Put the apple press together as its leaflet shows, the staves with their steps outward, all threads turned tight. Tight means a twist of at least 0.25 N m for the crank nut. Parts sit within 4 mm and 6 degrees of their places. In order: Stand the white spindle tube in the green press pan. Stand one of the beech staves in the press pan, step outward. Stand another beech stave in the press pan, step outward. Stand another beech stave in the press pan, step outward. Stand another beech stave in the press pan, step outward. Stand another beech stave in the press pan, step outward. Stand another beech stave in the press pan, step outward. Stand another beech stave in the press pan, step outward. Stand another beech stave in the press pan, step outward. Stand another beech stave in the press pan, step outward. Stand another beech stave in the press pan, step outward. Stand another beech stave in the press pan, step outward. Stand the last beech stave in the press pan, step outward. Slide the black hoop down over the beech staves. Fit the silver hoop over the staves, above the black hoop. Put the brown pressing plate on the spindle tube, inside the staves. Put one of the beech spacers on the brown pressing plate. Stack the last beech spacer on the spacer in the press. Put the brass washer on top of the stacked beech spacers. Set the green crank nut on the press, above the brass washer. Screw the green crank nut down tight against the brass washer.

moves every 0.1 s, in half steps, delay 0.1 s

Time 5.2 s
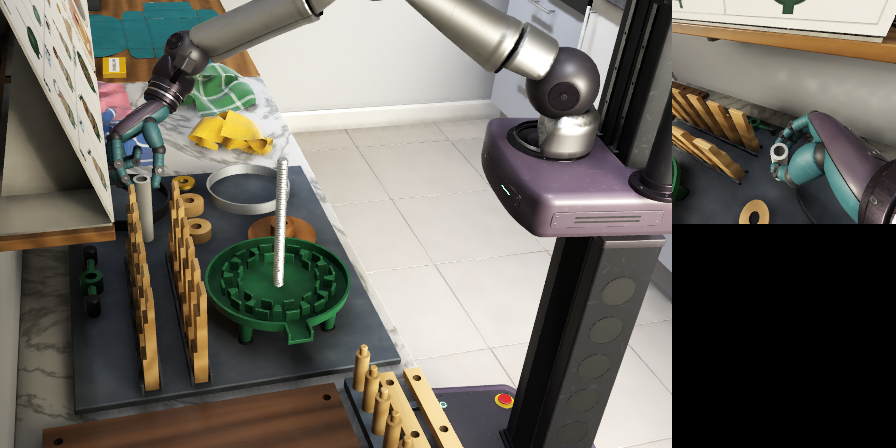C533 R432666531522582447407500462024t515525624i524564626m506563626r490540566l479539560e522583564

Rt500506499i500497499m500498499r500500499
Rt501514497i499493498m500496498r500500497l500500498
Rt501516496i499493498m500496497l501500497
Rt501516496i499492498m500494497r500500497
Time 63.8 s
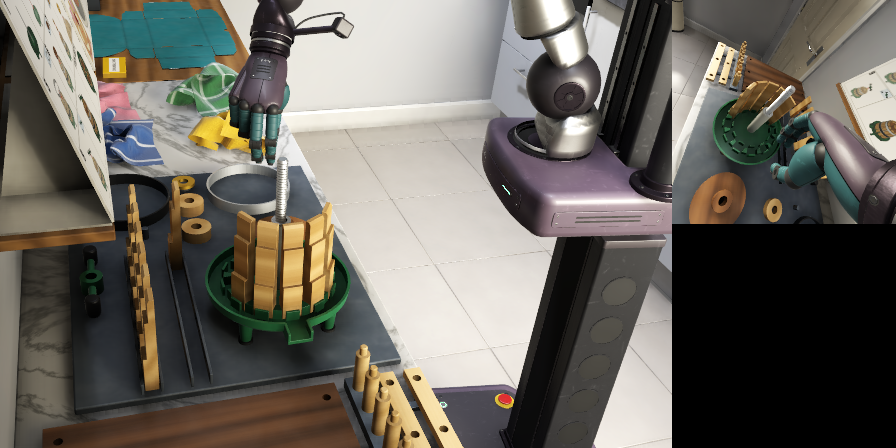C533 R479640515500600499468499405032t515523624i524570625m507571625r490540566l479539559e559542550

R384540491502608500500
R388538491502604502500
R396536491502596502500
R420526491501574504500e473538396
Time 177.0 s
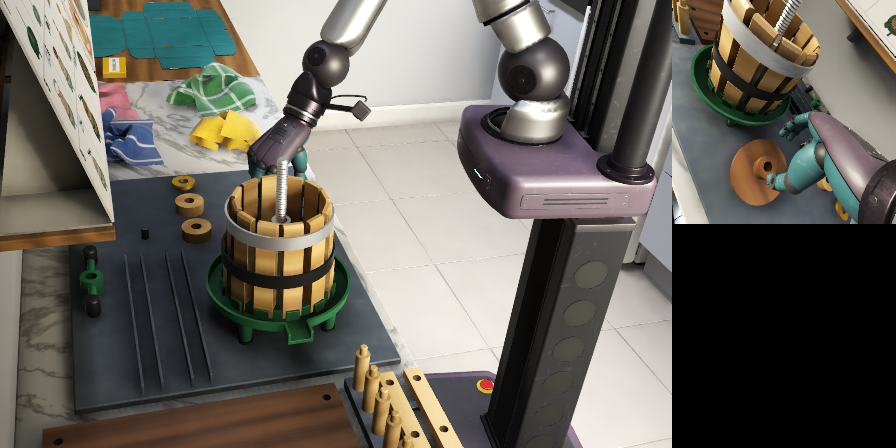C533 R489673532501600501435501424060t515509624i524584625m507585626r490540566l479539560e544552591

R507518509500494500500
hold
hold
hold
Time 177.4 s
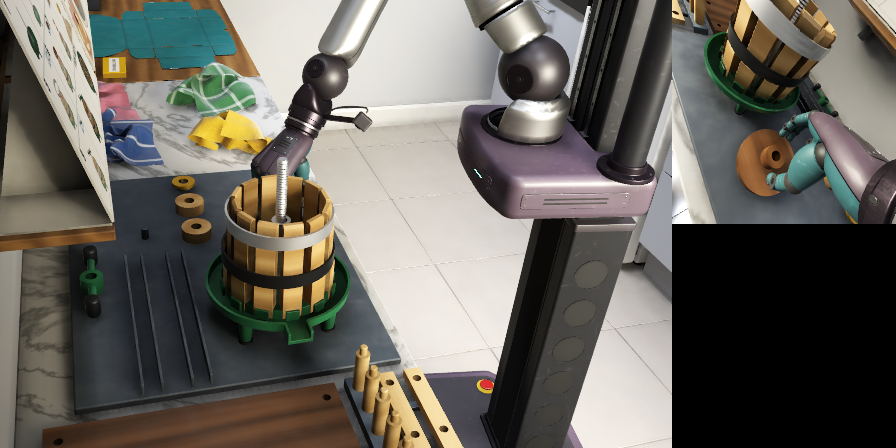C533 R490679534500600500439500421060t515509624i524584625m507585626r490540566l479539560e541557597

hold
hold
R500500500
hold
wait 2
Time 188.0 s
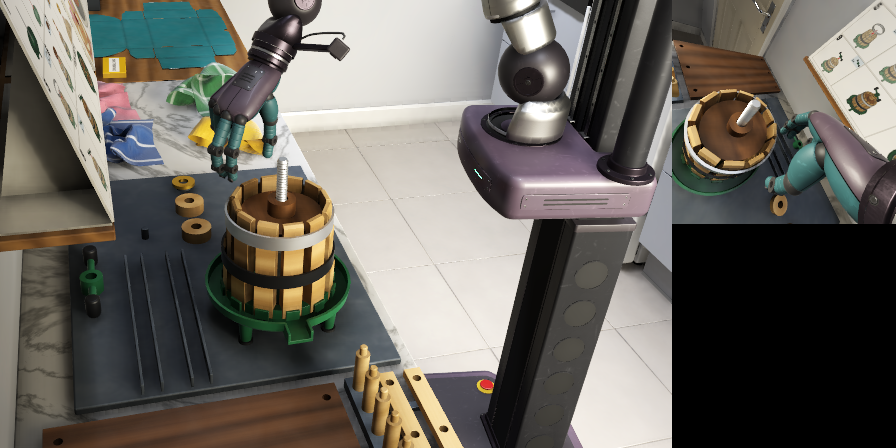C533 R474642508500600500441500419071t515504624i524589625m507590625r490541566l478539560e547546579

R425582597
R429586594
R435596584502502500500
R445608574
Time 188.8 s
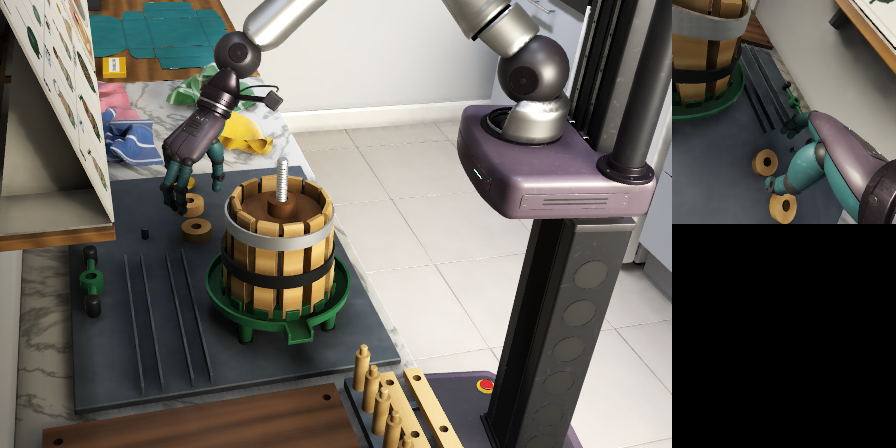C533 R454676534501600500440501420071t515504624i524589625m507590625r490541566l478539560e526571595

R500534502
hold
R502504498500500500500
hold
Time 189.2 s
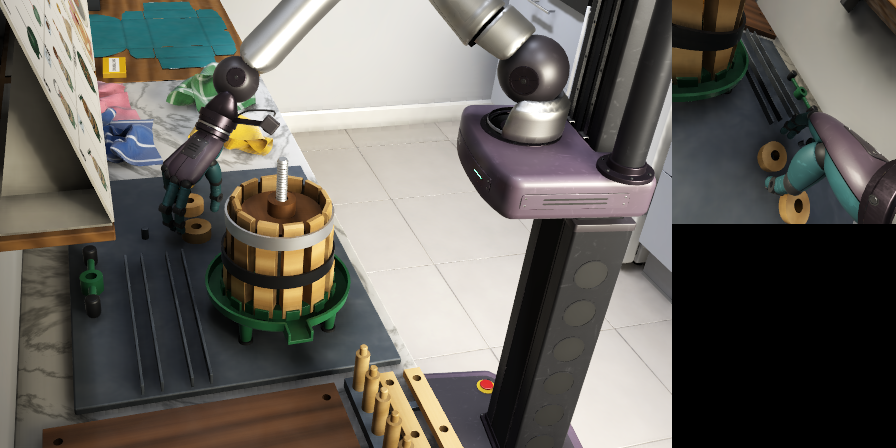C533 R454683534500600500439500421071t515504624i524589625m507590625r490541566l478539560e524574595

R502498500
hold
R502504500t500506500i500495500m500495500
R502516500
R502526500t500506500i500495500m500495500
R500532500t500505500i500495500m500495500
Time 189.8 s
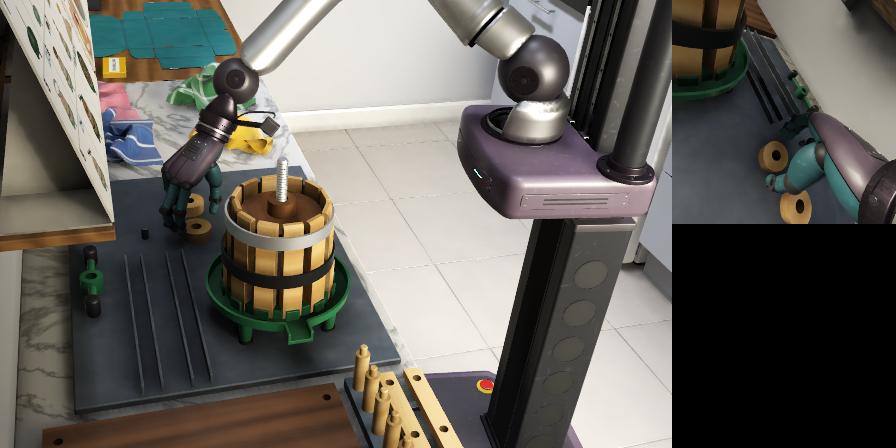C533 R454684534500600500439500421061t515509624i524585625m507585626r490541566l478539560e523576596

R500528500t500505500i500495500m500495500
Rt500504500i500495500m500495500
Rt500504500i500495500m500495500
Rt500504500i500495500m500494500
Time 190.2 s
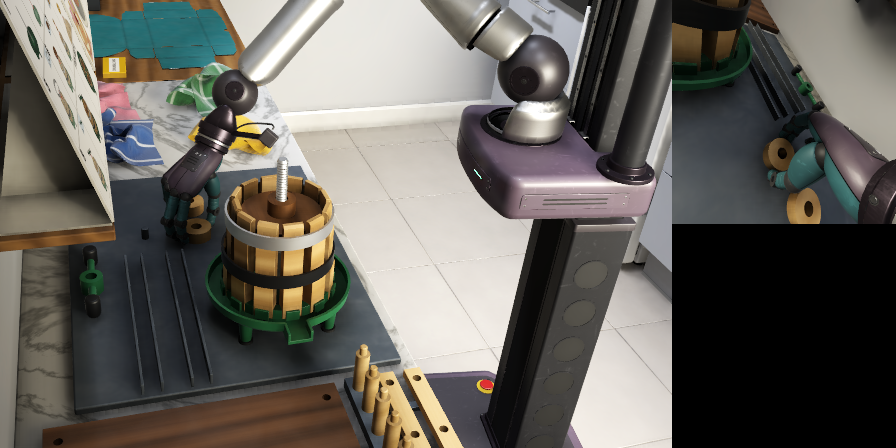C533 R453689534500600500439500421051t515514624i524580625m507580626r490541566l478539560e522578596

Rt500504500i500495500m500494500
Rt500499500i500498500m500494500
Rt500505500i500498500m500498499
Rt501517498i499493499m499494498r500500497l501500498
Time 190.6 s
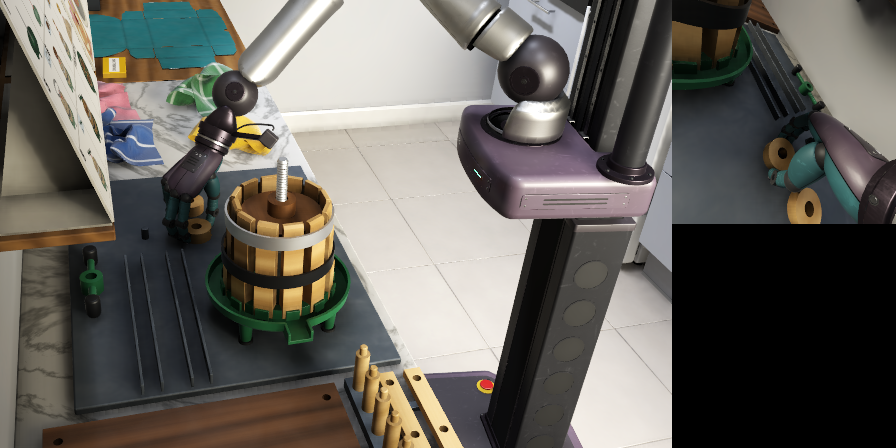C533 R453689534500600500439500421045t515515624i524575626m507574626r490541566l478539560e522578596

Rt502529494i499488498m499490496
Rt502529493i499486497m499487496r500500497l501500497
Rt502529492i499484496m500485495r500500497
Rl501500498
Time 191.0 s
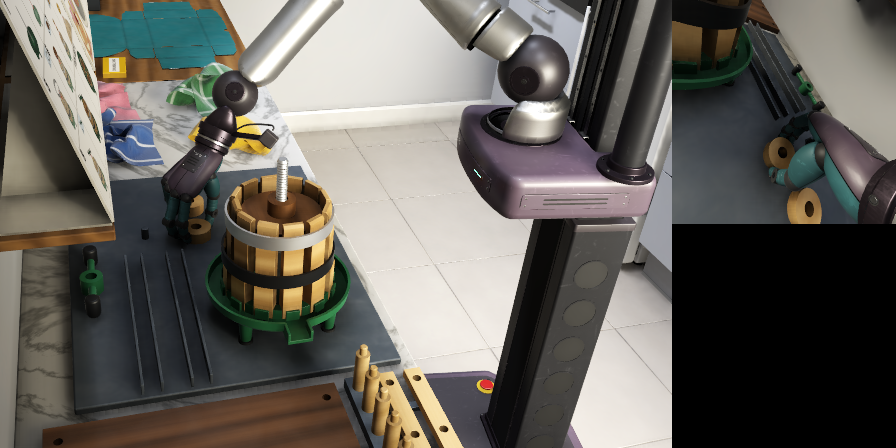C533 R453689534500600500439500421042t515518624i524575625m506574625r490541563l479539557e522578596

Rr500500497l500500498
Rl500500498
Rt502529492r500501497l500500498
R502498498
Rr500501497l500501498
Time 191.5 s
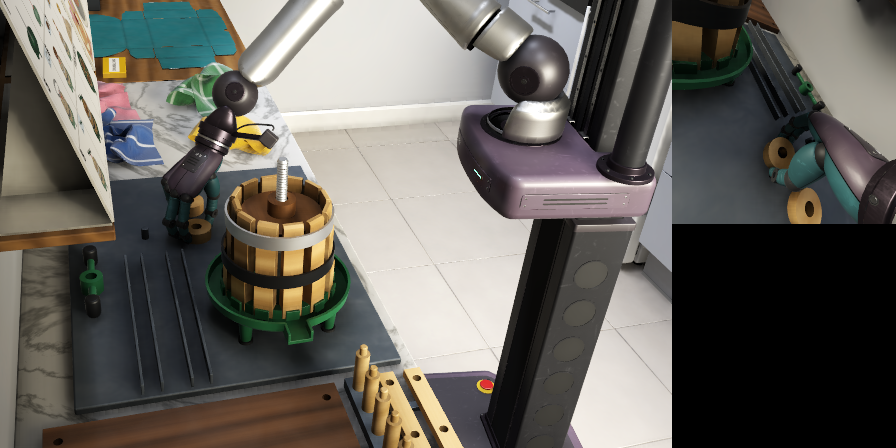C533 R453689534500600500439500421041t515518624i525574625m506574625r490541559l479539554e522578596

hold
hold
Rt503529492r500501499l502498502
hold
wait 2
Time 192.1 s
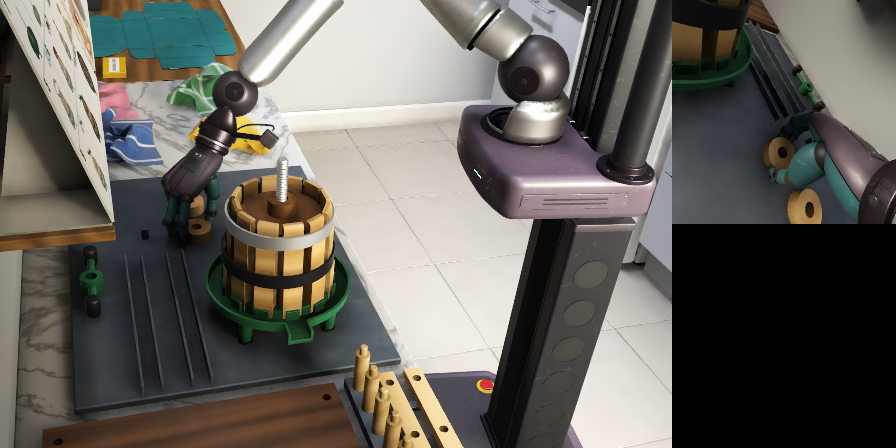C533 R453689534500600500439500421041t515518624i525574625m506574625r490542557l480538554e522578595

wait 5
R502490500
R502478500
R502460500
R504444499
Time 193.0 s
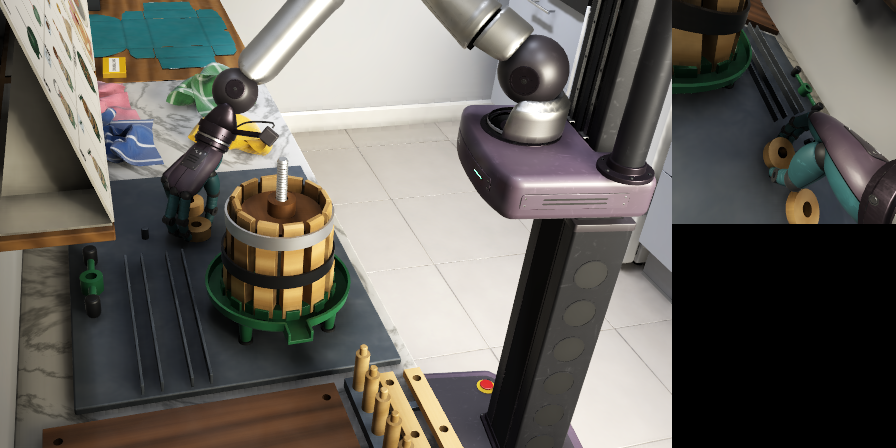C533 R453686534500600500439500421041t515518624i525574625m506574625r490542557l480538554e523576595

R514428488
R526414476
R537396460
R547380451
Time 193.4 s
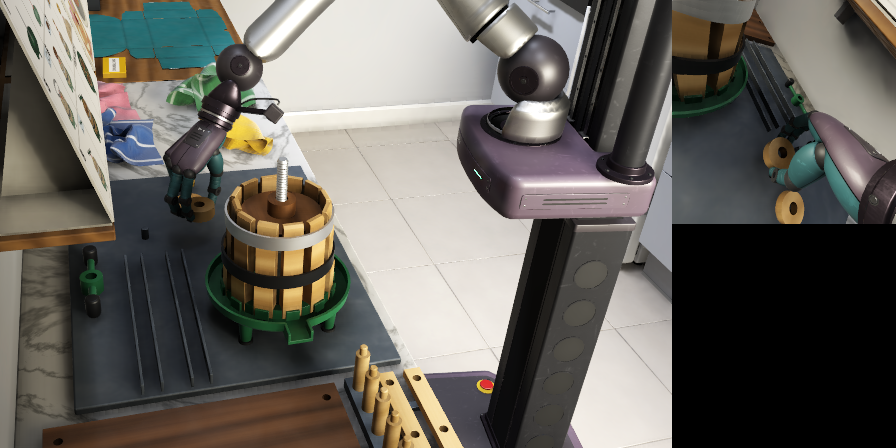C533 R457672530500600500439500421041t515518624i525574625m506574625r490542557l480538554e529566592

R552370446
R554366446
R554366446
R554368444
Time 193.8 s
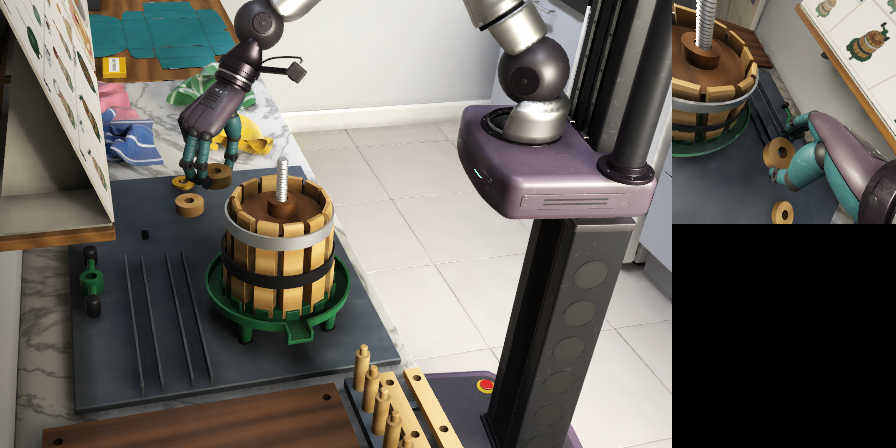C533 R464652522500600500439500421041t515518624i525574625m506574625r490542557l480538554e539554587

R557372441
R560378433
R569396418
R575418405
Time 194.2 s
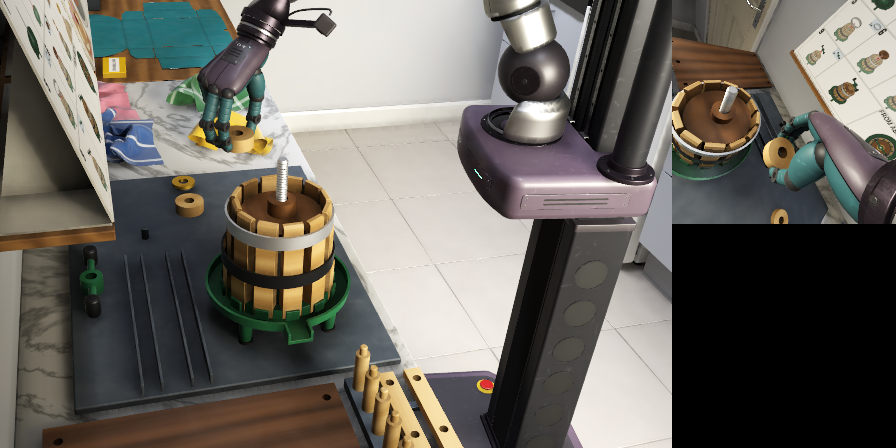C533 R474630511500600500439500421041t515518624i525574625m506574625r490542557l480538554e554542579

R580448396
R576472397
R560488419
R542494444
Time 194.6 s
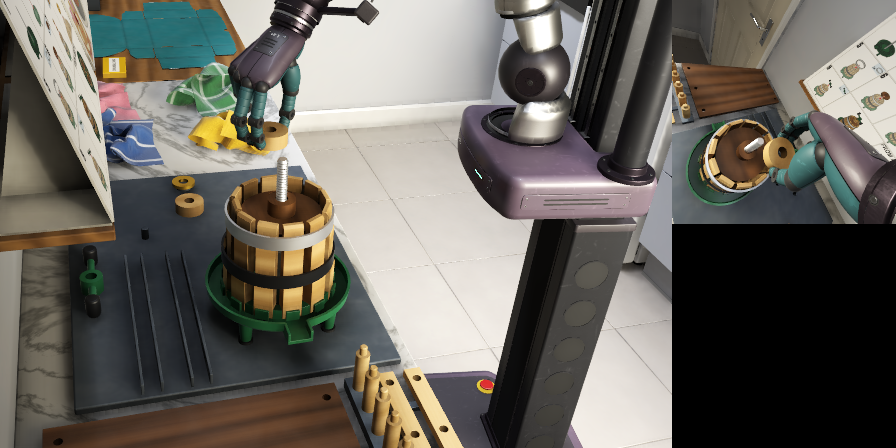C533 R488622492500600500439500421041t515518624i525574625m506574625r490542557l480538554e565536568

R523496471
hold
hold
hold
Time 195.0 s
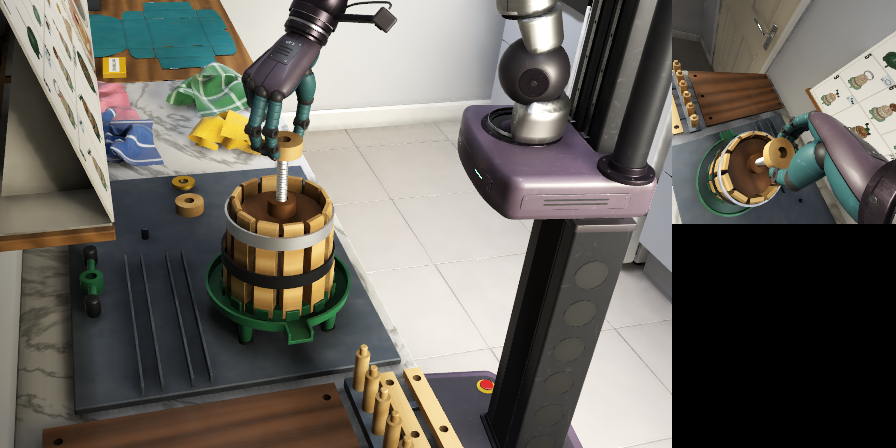C533 R491621488500600500439500421041t515518624i525574625m506574625r490542557l480538554e566536566

hold
hold
hold
R503500505
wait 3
R501504504
R499510506
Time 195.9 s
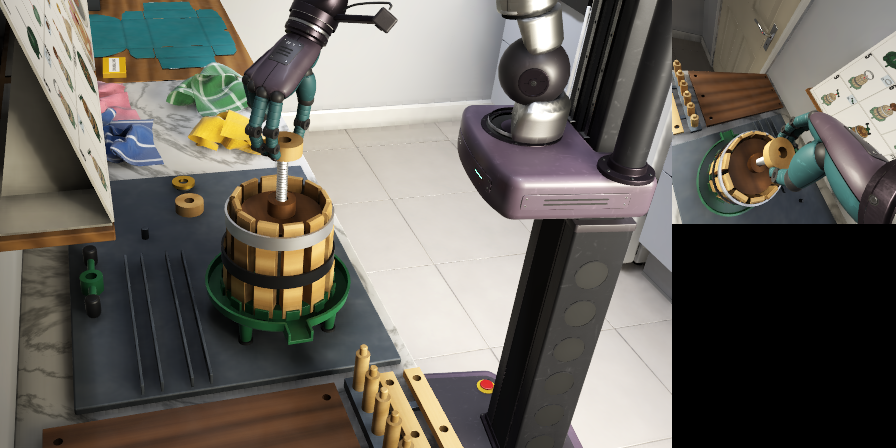C533 R491622488500600500439500421041t515518624i525574625m506574625r490542557l480538554e566536566

R499518506
R501526504
R504540503
R504552503
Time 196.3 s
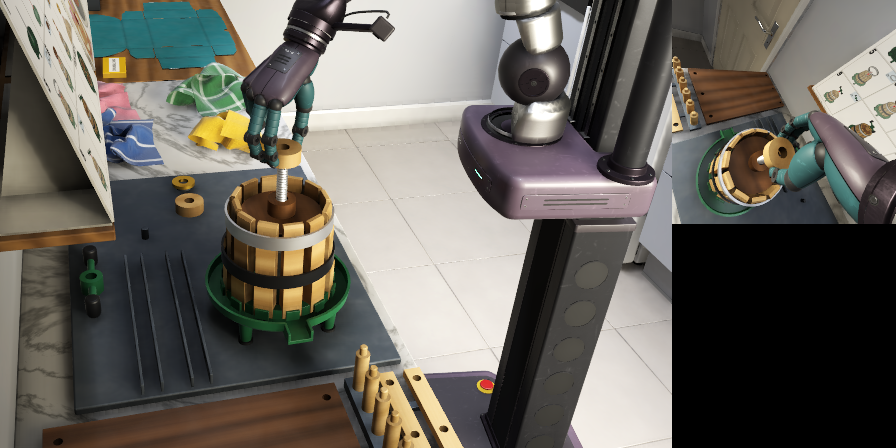C533 R490625488500600500439500421041t515518624i525574625m506574625r490542557l480538554e564536566

R502562502
R502564502
R502552502
R504538503
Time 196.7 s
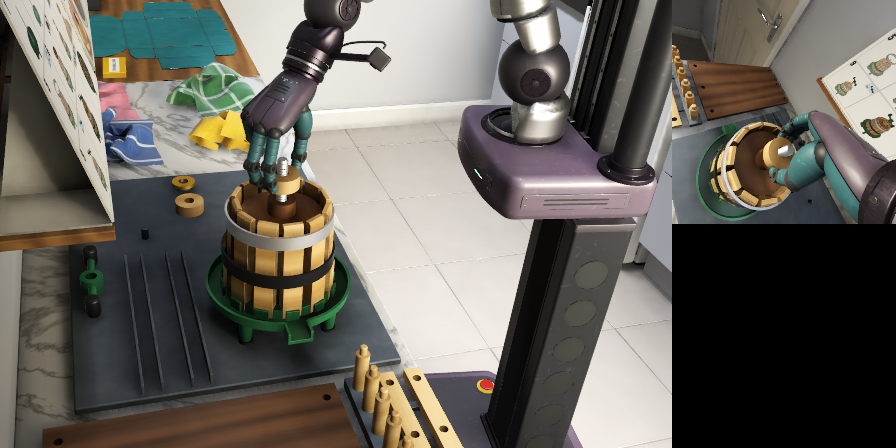C533 R490636488501600500439501421041t515518624i525574625m506574625r490542557l480538554e559538566

R504520503
hold
hold
hold
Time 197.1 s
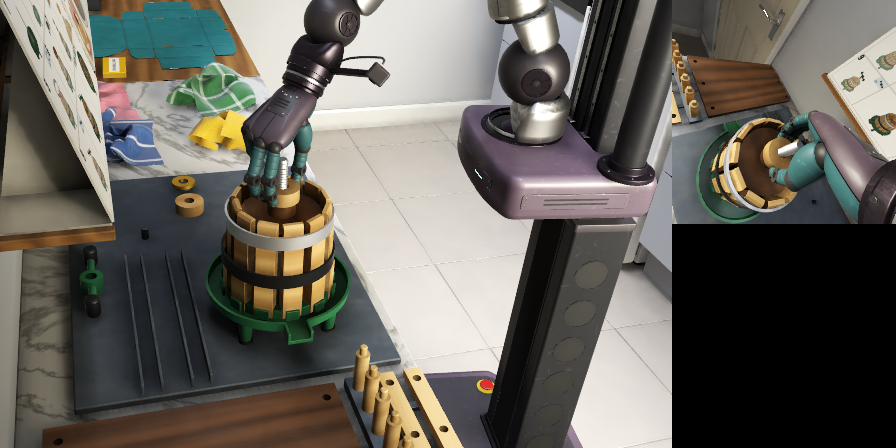C533 R491640488500600500439500421041t515518624i525574625m506574625r490542557l480538554e556539565

R502498502502496500500t502522495i499488498m500489497l500500501
R502498502502492500500t501508499i500496499m500496499l500500501
Rt500499500i500501500m500501500l501500500
R500498502t500497500i500503500m500503500l501500500
R500494502t500496500i500505500m500505500
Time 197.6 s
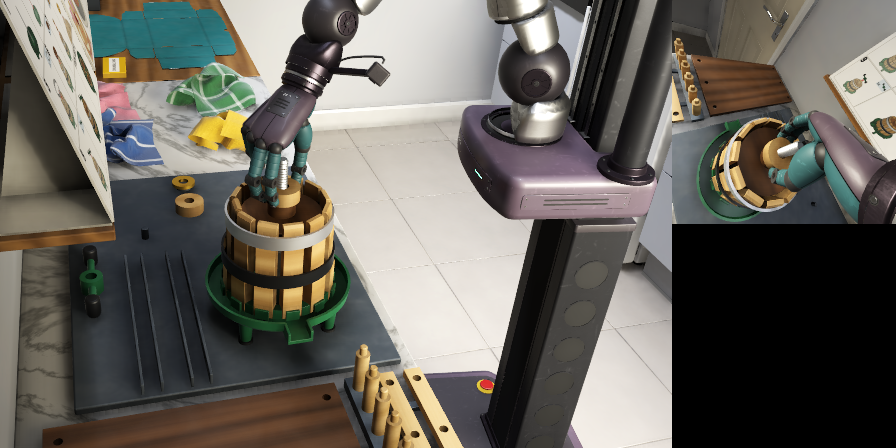C533 R491640488500600501442501419044t515516624i525575625m507575625r490542557l479538554e555539566

R502486502t500486500i499516500m500516500r500499502l500500502
R502468502t500488500i499512500m500513500r500498506e512496512
R504448503t500493500m500508500r500500505l500501504
R502426502r500499503
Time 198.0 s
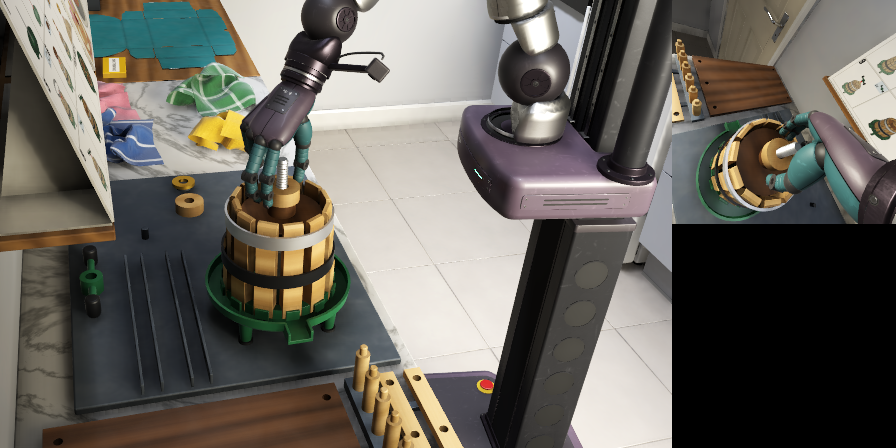C533 R490637488500600501442501419071t515504625i524589625m507589625r490541560l479538556e557539567

R501420506t500501500r500500502l500501503
R488454524r500500502
R472504548r500500502l500500501
R453546575r500500502
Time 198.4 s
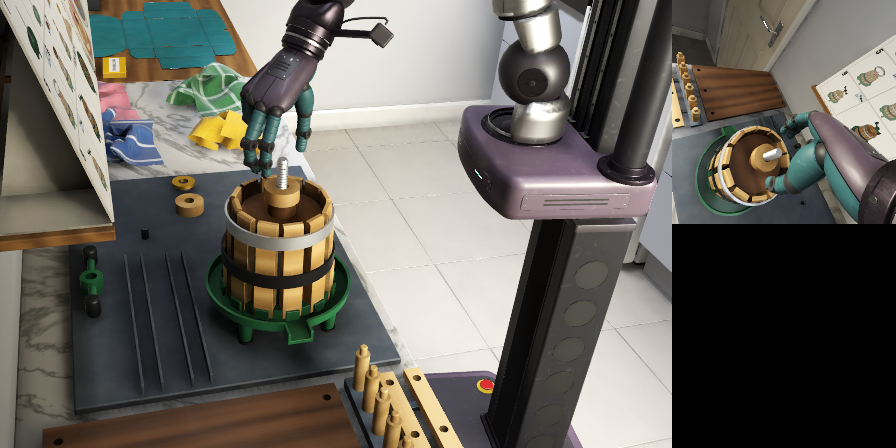C533 R490626489500600501442501419071t515504624i524590625m507590625r490541563l479539559e562537568

R442568594498502500500
R436574603r500500502
R436578605
R438578605500502500500
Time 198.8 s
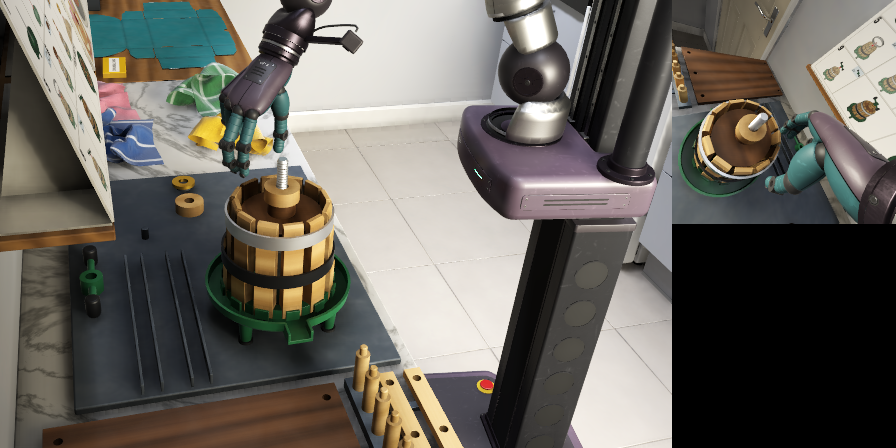C533 R479638506500600500441501419070t515504624i524590625m507590625r491541566l479539560e551543579

R438578605
R436578605
R436578605
R436578605500502502500
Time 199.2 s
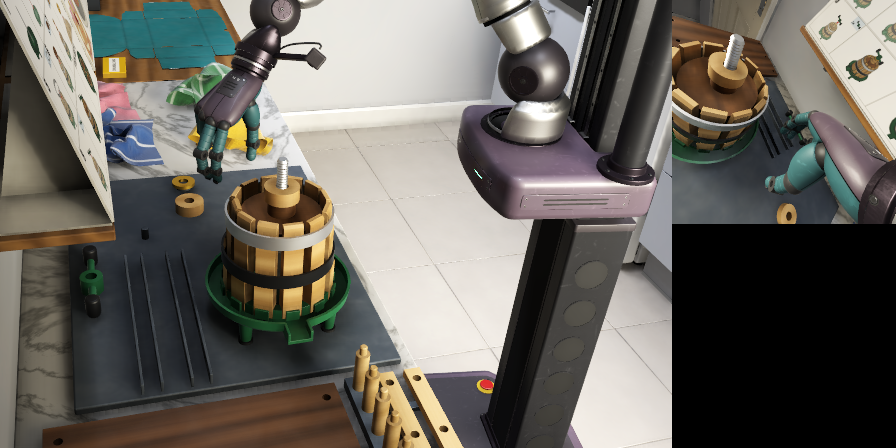C533 R469650521501600500441501420070t515504624i524590625m507590625r491541566l479539560e544551588

R436580603
R438582601
R439586597500502500500
R447590586
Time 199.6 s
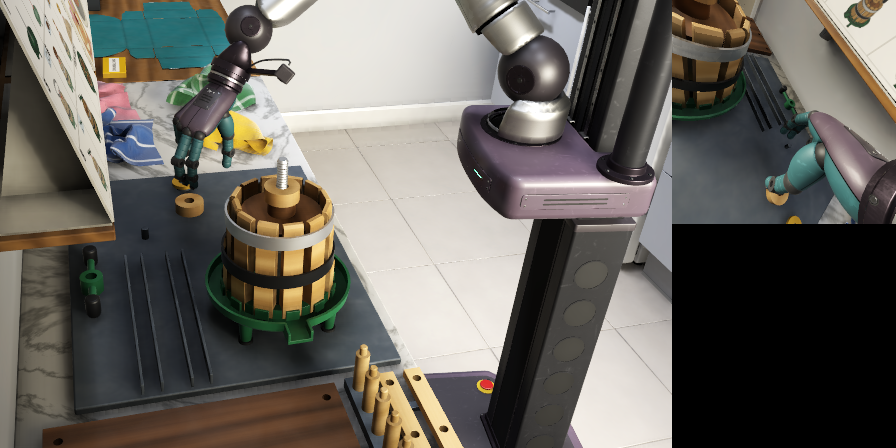C533 R456666541500600500440500420070t515504624i524590625m507590625r491541566l479539560e534567602

R457590572
R471574550
R483552532
R491528515
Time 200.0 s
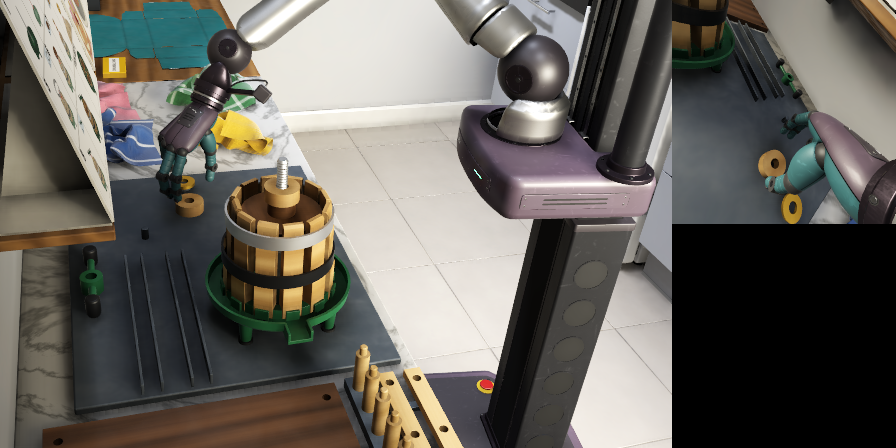C533 R449680553501600500439500420070t515504624i524590625m507590625r491541566l479539560e529580608

hold
hold
hold
hold
hold
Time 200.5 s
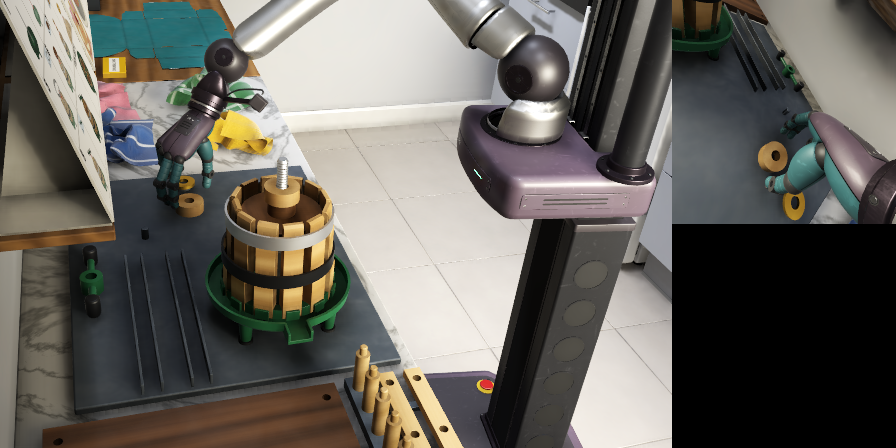C533 R448683554500600500439500420070t515504624i524590625m507590625r491541566l479539560e528581608

R502498498
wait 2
R500510498t500505500i500494500m500495500
R500522498
R500532498i500495500m500495500
R502532500t500504500i500495500m500495500
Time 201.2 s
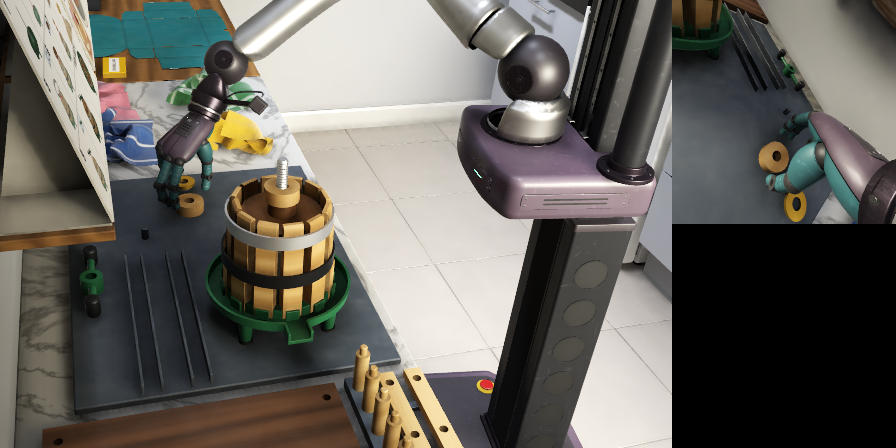C533 R448684554500600500439500421063t515508624i524585625m507586625r491541566l479539560e527582608

R502522500t500504500i500495500m500495500
Rt500504500i500495500m500495500
Rt500504500i500495500m500495500
Rt500504500i500495500m500495500
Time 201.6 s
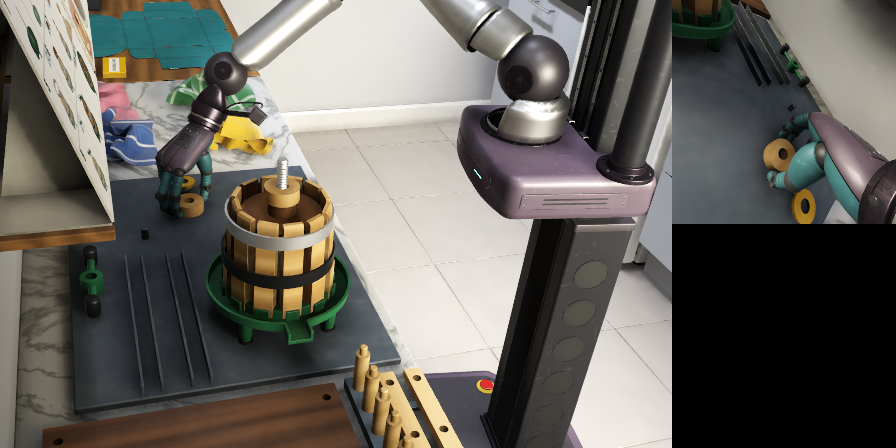C533 R447689554501600500439500420053t515512624i524579625m507580626r491541566l479539560e526585608

Rt500504500i500495500m500495500
Rt500504500i500495500m500495500
Rt500499500i499500500m500498500
Rt501511498i499496499m500496498r500500499l500500499
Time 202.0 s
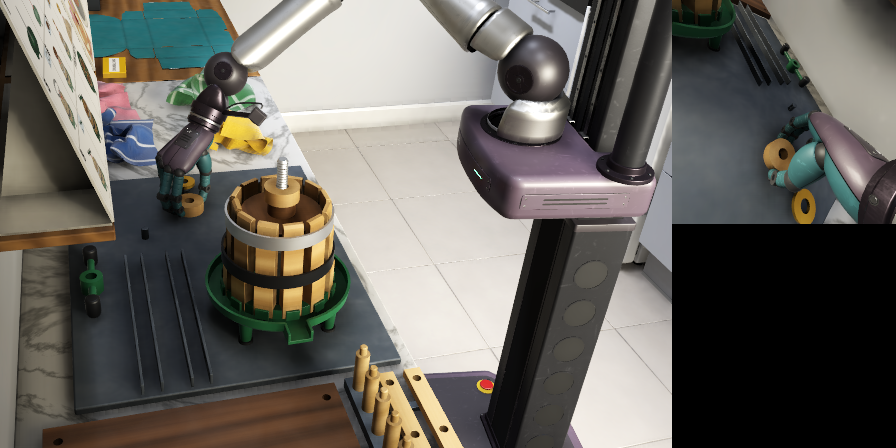C533 R447689554500600500439500421045t515514625i524574626m507574626r491541566l479539560e526585608

Rt501522496i499491498m499491497r499500497l500500497
Rt502530493i499486497m499487496l501500497
Rr500500497
Rt502529493i498484497m500485496r500500497l501501498
Rl501499498
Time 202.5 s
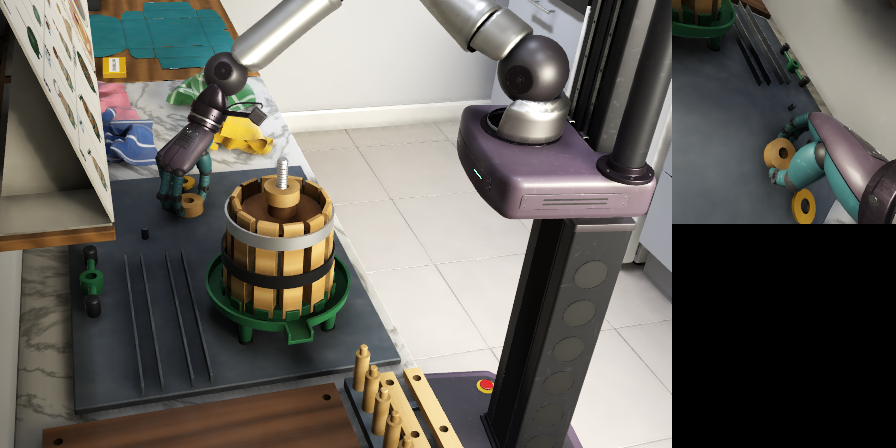C533 R447689554500600500439500421042t515517624i524574625m506574625r490540563l479539557e526585608

hold
hold
hold
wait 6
R502488500
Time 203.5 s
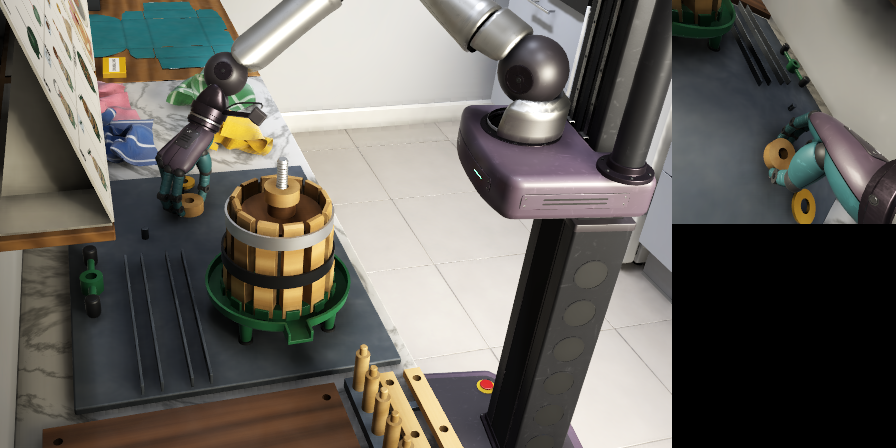C533 R447689554500600500439500421042t515517624i523573625m506573625r490540561l479538555e526585608

R502476500
R502460500
R505446497
R515434480
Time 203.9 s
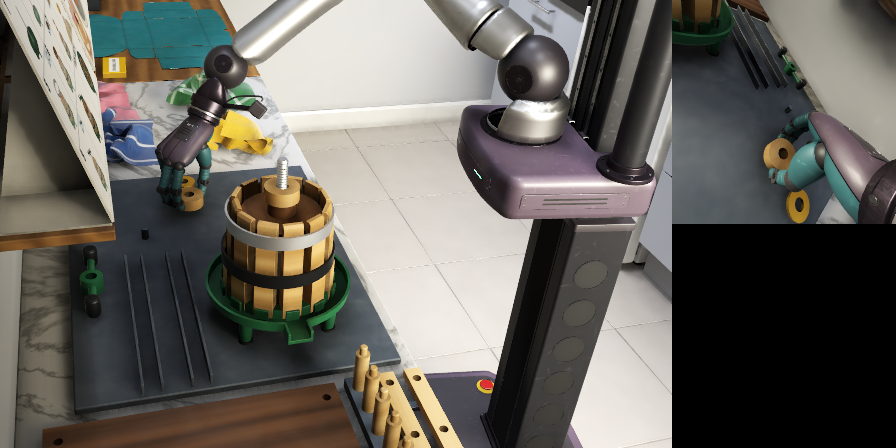C533 R447685554500600500439500421042t515516624i523573625m506573625r490540561l479538555e527583608

R527424460
R541412438
R551400423
R557390416
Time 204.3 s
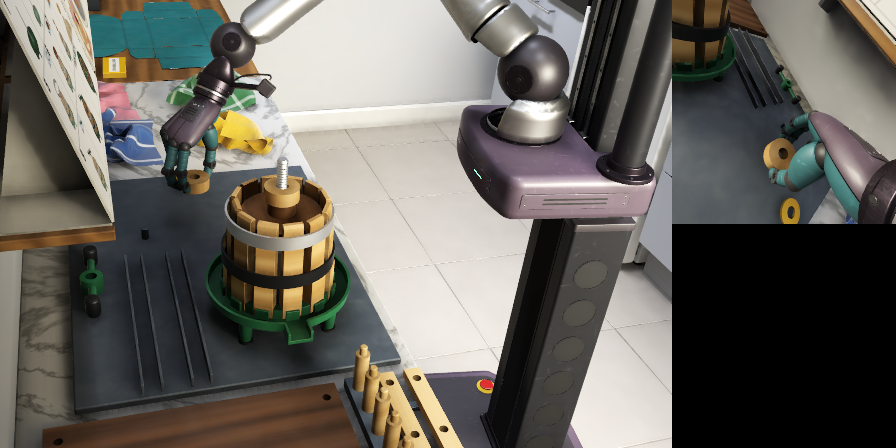C533 R453669545500600500439500421042t515516624i523573625m506573625r490540561l479538555e533568602

R559388413
R559388413
R559388413
R559386415
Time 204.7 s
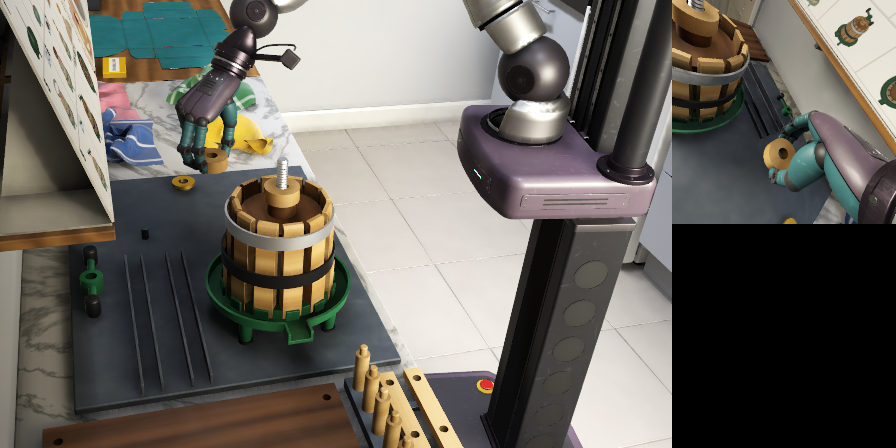C533 R463650530500600500439500421042t515516624i523573625m506573625r490540561l479538555e543553592

R559388413
R562392411
R564400407
R570414398
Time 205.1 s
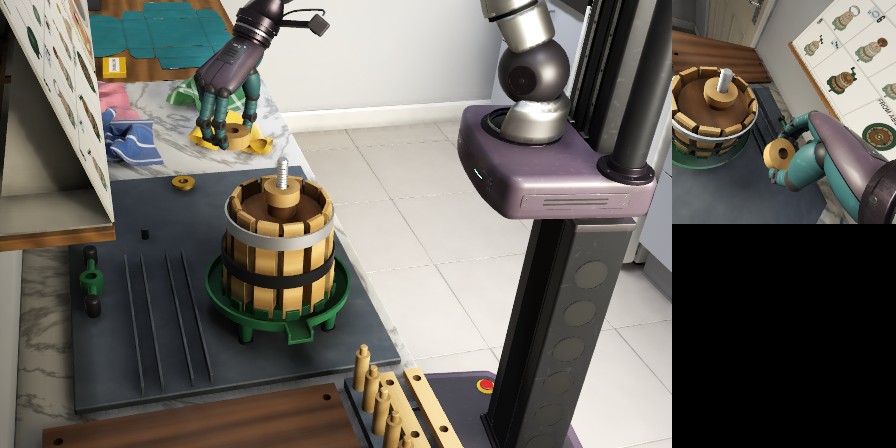C533 R472633517500600500439500421042t515516624i523573625m506573625r490540561l479538555e552544584

R573432391
R575456389
R572476395
R559488417
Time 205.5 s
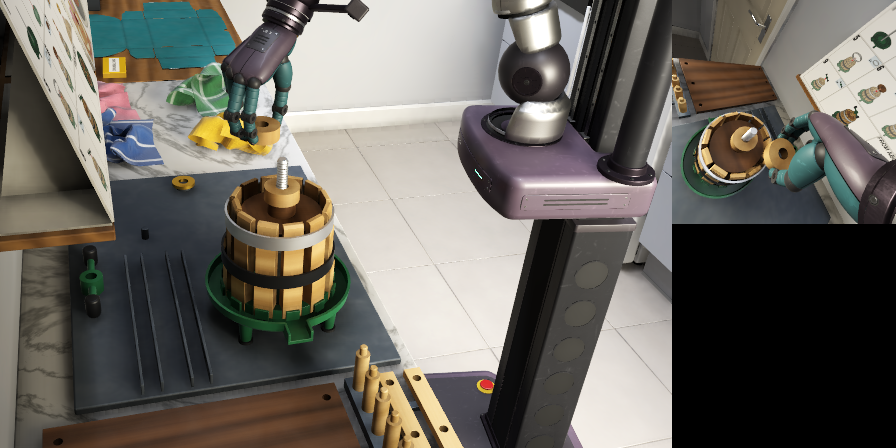C533 R484622498500600500439501421042t515516624i523573625m506573625r490540561l479538555e562538573

R540494442
R521498471
R510498489
hold
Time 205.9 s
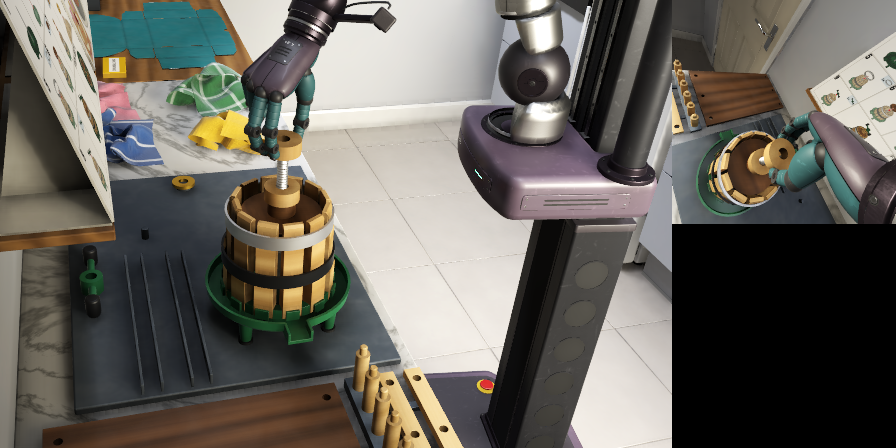C533 R491622488500600500439501421042t515516624i523573625m506573625r490540561l479538555e565536567

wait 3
R503498505
R503498507
hold
hold
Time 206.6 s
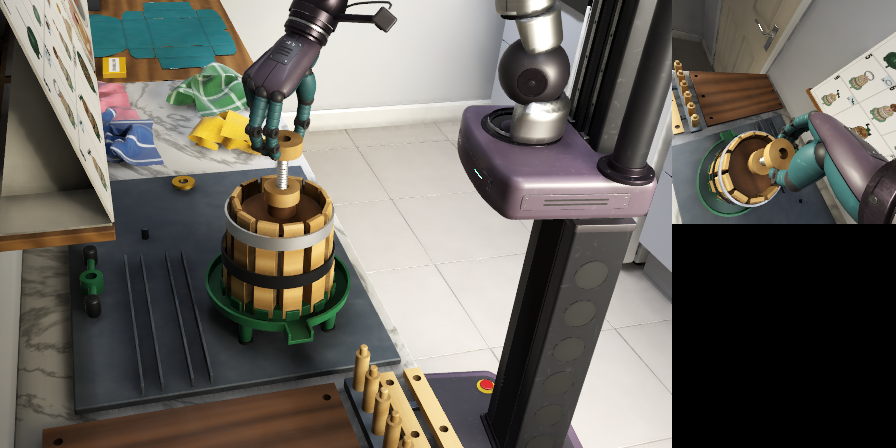C533 R491621488500600500439500420042t515516624i523573625m506573625r490540561l479538555e565536567

hold
R502506502498502500500
R500514502
R500524502
R502530502
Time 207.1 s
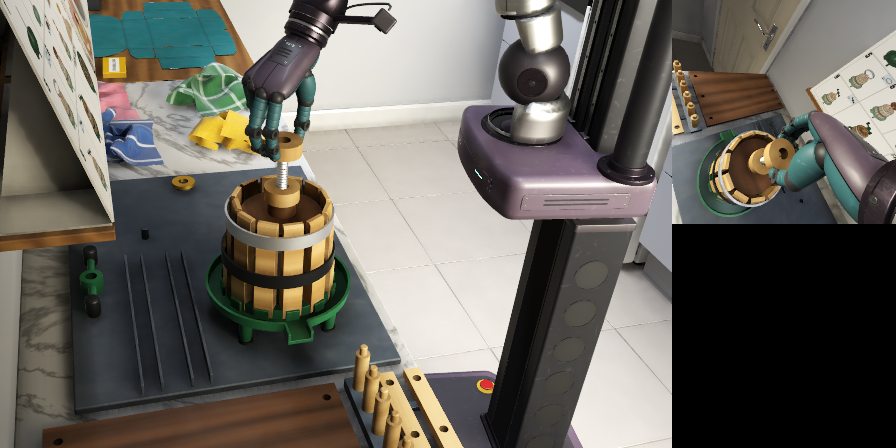C533 R491623488501600500439500421042t515516624i523573625m506573625r490540561l479538555e564536567

R504544503
R504552503
R502552502
R502540502
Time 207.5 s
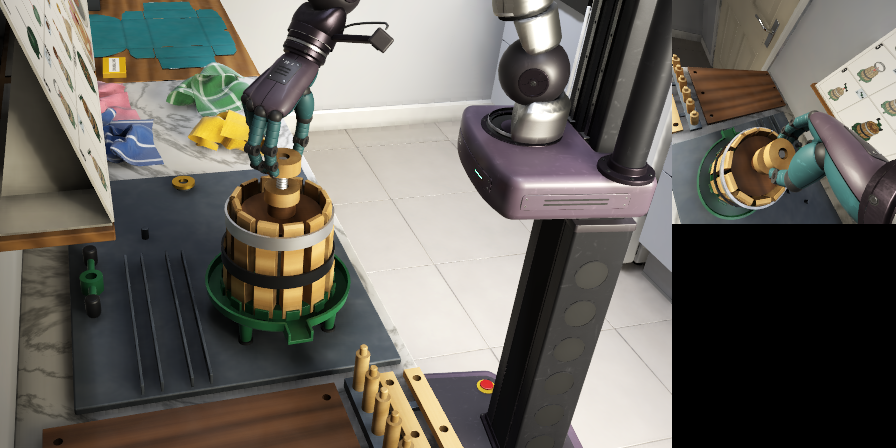C533 R491631488501600500439500421042t515516624i523573625m506573625r490540561l479538555e560538567

R502522502
R504510503
R504502503
hold
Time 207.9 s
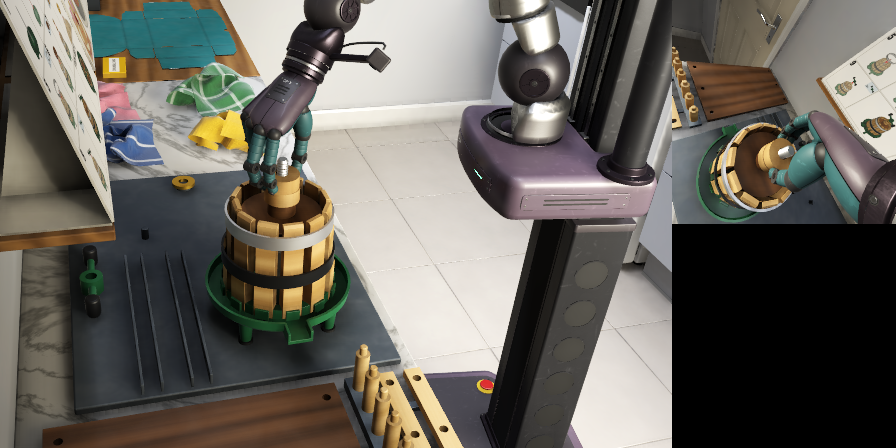C533 R490635488501600499439500421042t515517624i523573625m506573625r490540561l479538555e558538567

hold
R502500502500496500500t501515498i499492499m500493498
R502500502498492500500t500501500i500500501m500499500
Rt500498500i500502500m500502500
Rt500496500i500504500m500504500
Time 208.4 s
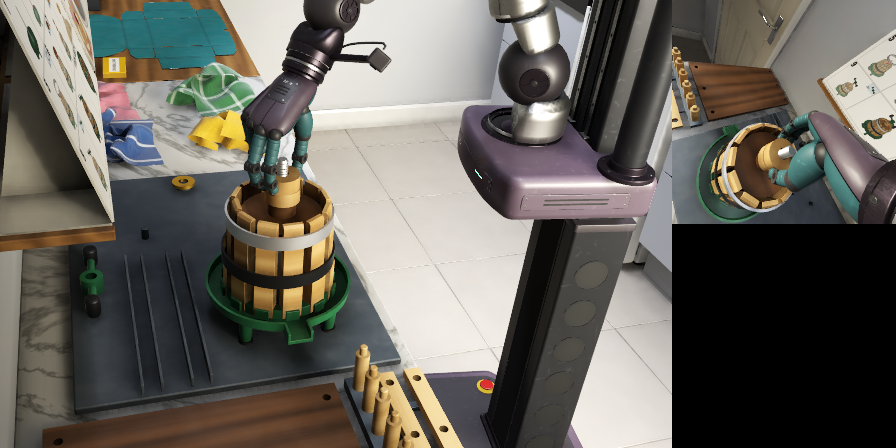C533 R491635488501600499441500419044t515515625i523574626m506574626r490540561l479538555e557539568

R504494503t500491500i500511499m500511500r500500501l500500501
R504486503m500511500r500500502l500500502
R502466502t500496500m500507500r500501503
R502450502t500501500r500500503l500500502
